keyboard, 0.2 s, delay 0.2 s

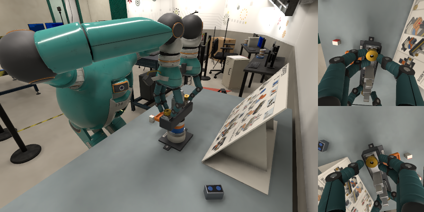R 26 264 435, 0 100 0, -60 0 80, 31, tips 0 -24 145, 12 24 147, -12 24 147. L 97 267 538, 0 100 -1, 86 0 -51, 14, tips 0 19 144, 12 -15 145, -12 -8 143. Base. Camera 433, -1 50 87, 100 2 0

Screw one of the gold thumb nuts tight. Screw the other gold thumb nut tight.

R> x1 L> e13 x14 index 0 1 -1
